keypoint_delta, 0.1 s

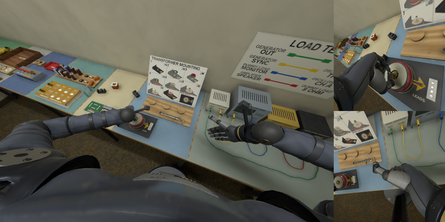R 196 506 193, -81 58 -1, 49 70 52, 30, tips 86 61 87, 21 106 124, 4 107 125, -13 107 121, -29 103 103. L -216 644 363, 0 100 -1, 41 0 -91, 3, tips 18 -33 107, 18 -57 108, 7 -45 62, -10 -43 56, -22 -42 51. Base. Head 10 57. Camera 733, 0 84 54, 100 0 0

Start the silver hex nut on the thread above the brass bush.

R500500500502503502497497497t500500500i500499500m500500500r500500500l501501499 L499509501498499503502499495t500495497i501506496m500500500r500500500l501501501 B500500500 E500500
